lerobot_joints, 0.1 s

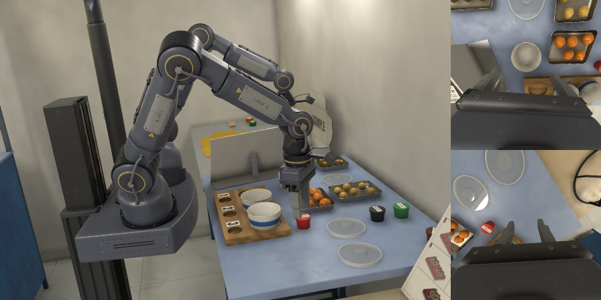R joints 5 29 3 100 -27 53 44, 471 -254 988, 0 1 -100, -50 -87 -1, 49. L joints -13 33 -14 90 -15 59 9, 507 218 1021, 0 0 -100, 0 -100 0, 110. Torso joints 577. Base. Camera 329 -1271 1472, -3 96 -29, 99 0 -11
{"right_j1.pos": 5.2, "right_j2.pos": 29.3, "right_j3.pos": 2.8, "right_j4.pos": 99.6, "right_j5.pos": -26.6, "right_j6.pos": 52.9, "right_j7.pos": 43.9, "right_grip.pos": 45, "left_j1.pos": -13.1, "left_j2.pos": 33.4, "left_j3.pos": -14.1, "left_j4.pos": 89.9, "left_j5.pos": -14.6, "left_j6.pos": 58.7, "left_j7.pos": 9.0, "left_grip.pos": 100, "t1.pos": 576.7, "forward.pos": 0.0, "left.pos": 0.0, "turn_left.pos": 0.0}

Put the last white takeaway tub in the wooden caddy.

{"right_j1.pos": 10.2, "right_j2.pos": 31.1, "right_j3.pos": 2.4, "right_j4.pos": 92.8, "right_j5.pos": -25.5, "right_j6.pos": 55.6, "right_j7.pos": 36.4, "right_grip.pos": 45, "left_j1.pos": -12.1, "left_j2.pos": 38.8, "left_j3.pos": -15.7, "left_j4.pos": 92.1, "left_j5.pos": -13.5, "left_j6.pos": 50.5, "left_j7.pos": 8.4, "left_grip.pos": 100, "t1.pos": 577.3, "forward.pos": 0.1, "left.pos": -0.1, "turn_left.pos": 0.0}
